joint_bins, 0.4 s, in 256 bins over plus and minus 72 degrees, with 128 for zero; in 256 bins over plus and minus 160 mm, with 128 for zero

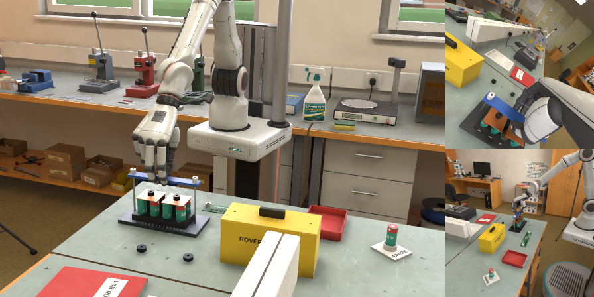R joints -9 11 121 8 12 -17, 621 124 147, 1 0 -100, 98 22 1, 23, tips 22 46 176, 34 90 178, 9 90 178, -15 61 80, -31 59 72. Torso joints 525. Base. Camera 1650 927 686, -81 -48 -33, -52 85 2

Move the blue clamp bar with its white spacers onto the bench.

128 127 127 125 131 129 15 128 128 128 128 128 128 128 128 128 128 128 128 128 128 128 128 128 128 128
